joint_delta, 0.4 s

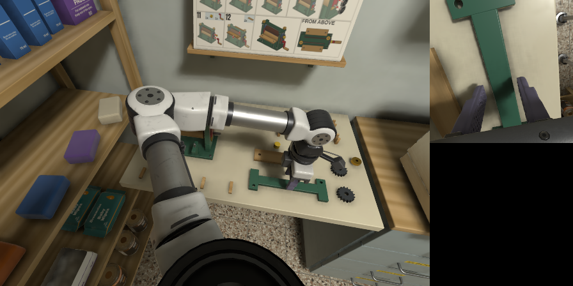R joints -39 93 97 123 91 82 6, 614 -151 40, 0 0 -100, -100 -1 0, 42. Torso joints 677. Base. Head 10 50. Camera 246 14 604, 64 12 -76, 18 -98 0

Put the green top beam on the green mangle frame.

R504483532495531482503500 B500500500 E499500
